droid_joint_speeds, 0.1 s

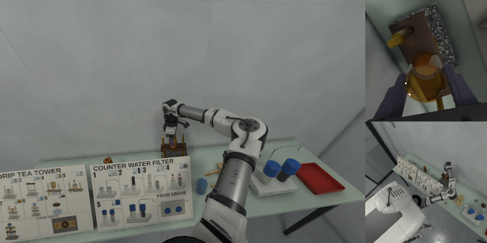R joints 38 105 -98 91 -75 83 146, 786 72 198, 0 -1 -100, -100 8 0, 51. Torso joints 672. Base. Camera 258 2 702, 82 2 -57, 2 -100 0

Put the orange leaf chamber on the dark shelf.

[-0.01, -0.05, -0.05, 0.01, -0.05, -0.06, 0.01, 0.62, 0.000, 0.000, 0.000, 0.00]
